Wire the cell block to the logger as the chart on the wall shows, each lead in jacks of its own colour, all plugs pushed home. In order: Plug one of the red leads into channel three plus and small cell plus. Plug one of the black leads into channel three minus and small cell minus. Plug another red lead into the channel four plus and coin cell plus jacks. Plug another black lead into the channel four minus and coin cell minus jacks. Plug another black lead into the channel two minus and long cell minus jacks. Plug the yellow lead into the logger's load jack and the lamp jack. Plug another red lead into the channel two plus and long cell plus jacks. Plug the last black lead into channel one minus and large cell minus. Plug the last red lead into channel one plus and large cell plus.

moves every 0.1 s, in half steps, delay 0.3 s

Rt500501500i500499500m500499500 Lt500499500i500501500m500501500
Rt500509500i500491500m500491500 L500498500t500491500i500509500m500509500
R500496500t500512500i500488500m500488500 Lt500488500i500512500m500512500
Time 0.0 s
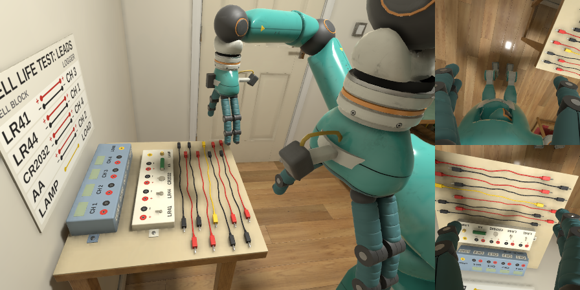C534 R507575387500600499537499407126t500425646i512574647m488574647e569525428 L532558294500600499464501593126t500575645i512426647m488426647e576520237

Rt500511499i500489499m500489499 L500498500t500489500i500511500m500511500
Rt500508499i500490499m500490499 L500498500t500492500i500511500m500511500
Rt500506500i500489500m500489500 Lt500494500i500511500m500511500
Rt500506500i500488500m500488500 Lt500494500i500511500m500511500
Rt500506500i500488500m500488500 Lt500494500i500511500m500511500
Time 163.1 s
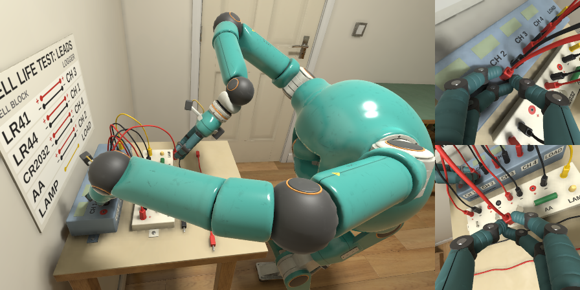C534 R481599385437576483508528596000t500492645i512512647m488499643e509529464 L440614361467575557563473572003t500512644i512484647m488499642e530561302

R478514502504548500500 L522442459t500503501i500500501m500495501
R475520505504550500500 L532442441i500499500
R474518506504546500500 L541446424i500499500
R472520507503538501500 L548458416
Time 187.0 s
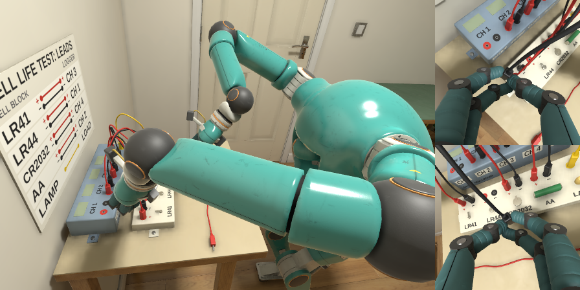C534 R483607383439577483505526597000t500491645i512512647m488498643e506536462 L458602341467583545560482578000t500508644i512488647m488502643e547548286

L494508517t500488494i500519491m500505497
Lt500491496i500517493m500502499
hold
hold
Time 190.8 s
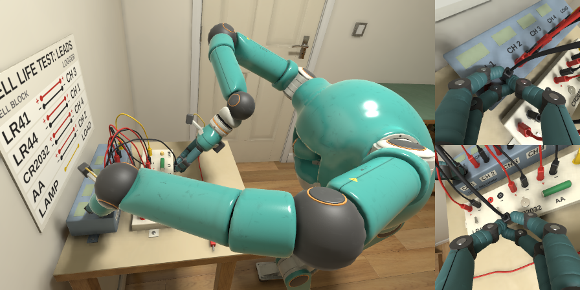C534 R482607380437576484509528596000t500491645i512511647m488498642e505537458 L442615352461575554557474578000t500507643i512488647m488504642e534560296

R498500497 L500496500t500504500i500497499m500495500
R485500483497500499500 L504488495t500504501i500497499m500487503
R473504470496500498500 L509476488t500504502m500486504
R465516472 L514460480t500503501i500501500m500488503
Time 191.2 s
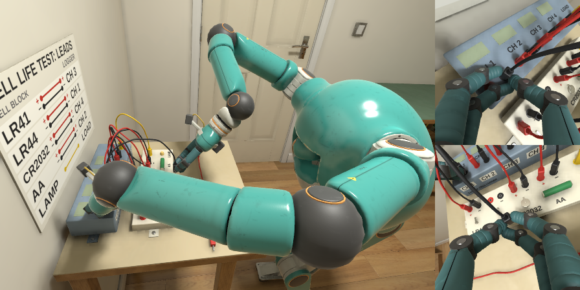C534 R482607380437576484509528596000t500491645i512511647m488498642e505537458 L442615352462576553557474578000t500510644i512485647m488503642e534559296

R464524482499500498500 L519446470t500504501i500501500m500491502
R475520489 L532444453
R488510496 L549454441499502498500
L572470445493506497500e558474453
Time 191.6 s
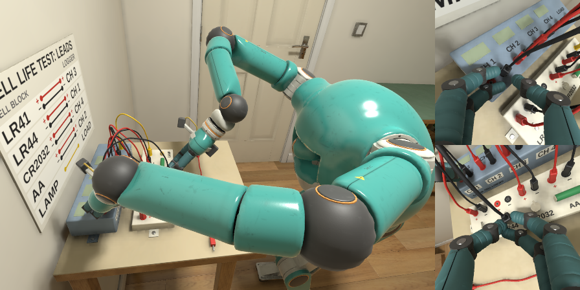C534 R476609375438576483509529595000t500491645i512511647m488498642e504540456 L444610350462576553557474578012t500514645i512482646m488489645e536557294

R498500501 L590486463487512494500t500501500e561472459
L601494477480514491500e561470466
L607496488478516490500
L608498489477518488500
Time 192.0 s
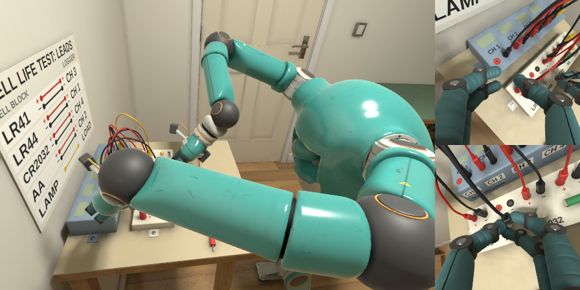C534 R473612374438577482509529595000t500491645i512511647m488498642e503542454 L455600338464577552558475577017t500517645i512483646m488484646e547551285

L607502488476520487500
L602506488470524485500
L599512487465528484500e525484495
L593514489465528484500e518482499
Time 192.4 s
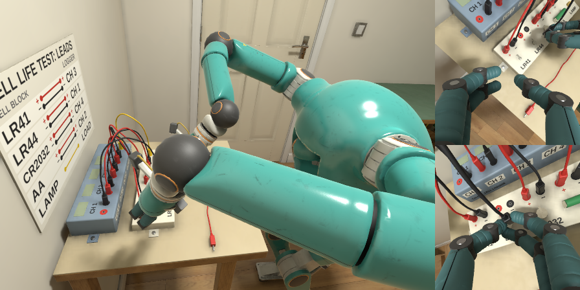C534 R473611374438577482509530595000t500491645i512511647m488498642e503542455 L478599334475587542566483574017t500518645i512483646m488484646e561546278

L583512490467526484500
L553508492478516487500
L523504496490508494500
L507502500
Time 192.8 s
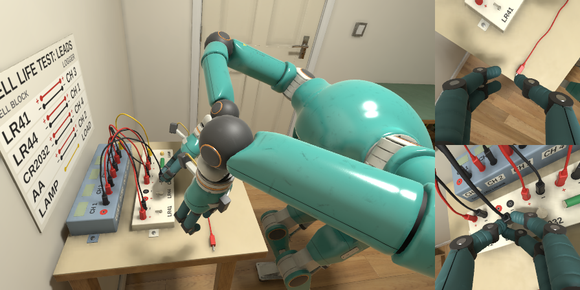C534 R473611374438577482509530595000t500491645i512511647m488498642e503542455 L501601331491597523577492563017t500518645i512483646m488484646e568543275

hold
L500500500
hold
R497500499
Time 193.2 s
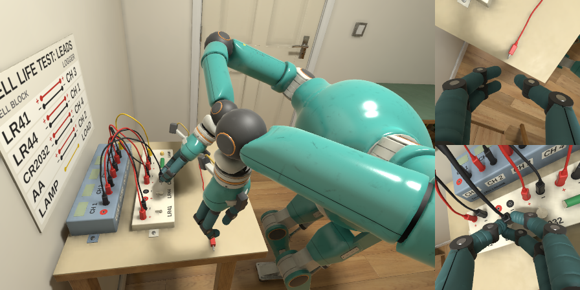C534 R473612374438577482509530595000t500491645i512511647m488498642e503542455 L508602329497599514582495557017t500518645i512483646m488484646e569542275

R485504498
R472508496e500502496
R460510496499500498500
R456510493
R466514494
